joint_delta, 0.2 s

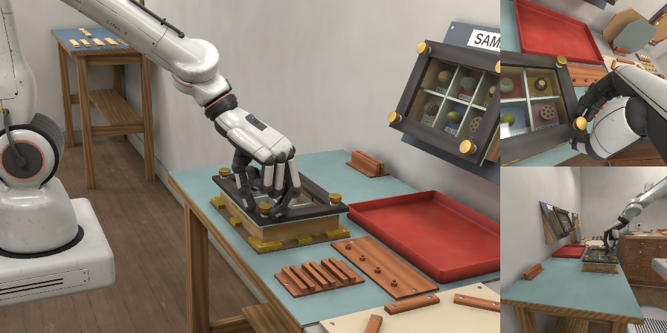R joints 13 -14 140 -49 32 53, 468 -142 91, -2 -1 -100, 74 -67 -1, 31, tips 21 41 176, 33 93 178, 9 93 178, -14 57 94, -31 55 85. Torso joints 469. Base. Camera 13 -1145 555, 37 87 -33, 92 -39 1

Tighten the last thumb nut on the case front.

R513492506531475461499t500500500i500500500m500500500r500500500l500500500 B500500500
